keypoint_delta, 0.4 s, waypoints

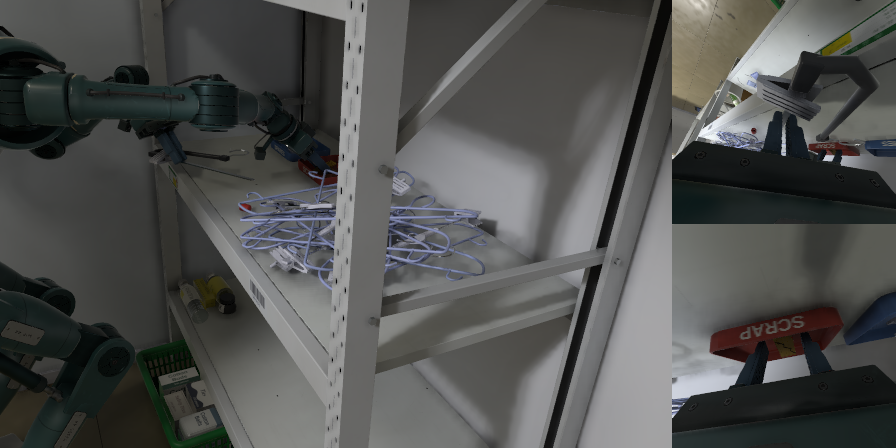R -18 480 1371, 60 73 33, -47 -1 88, 46. L -346 453 1303, 54 79 -30, 48 0 88, 7. Base. Camera 507, 2 42 91, 100 -5 0

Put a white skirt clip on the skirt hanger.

R495480500500500500500500500 L500500500497500494504500506 B500500500
